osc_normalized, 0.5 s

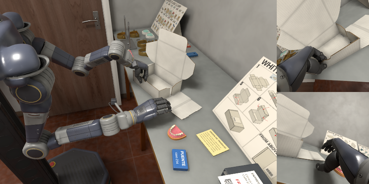R 495 -323 52, 82 1 -57, 55 -30 78, 57, tips 15 11 124, 21 83 125, 4 83 125, -12 84 122, -28 86 110. L 545 -99 55, 4 -2 -100, -100 -4 -4, 0, tips 16 -39 124, 28 -51 124, 6 -51 125, -11 -43 56, -22 -42 51. Base. Camera 123 -757 598, 40 67 -62, 84 -54 -3

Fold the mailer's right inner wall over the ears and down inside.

[0.000, 0.000, 0.000, 0.000, 0.000, 0.000, -0.19, 0.000, 0.000, 0.000, 0.000, 0.000, 0.000, 0.000, 0.000, 0.000, 0.000, 0.000, 0.000, 0.000, 0.000, 0.000, -0.007, 0.111, 0.124, -0.411, -0.009, -0.022, 1.00, 0.000, 0.000, 0.000, 0.000, 0.000, 0.000, 0.000, 0.000, 0.000, 0.000, 0.000, 0.000, 0.000, 0.000, 0.000, 0.000, 0.000, 0.000]
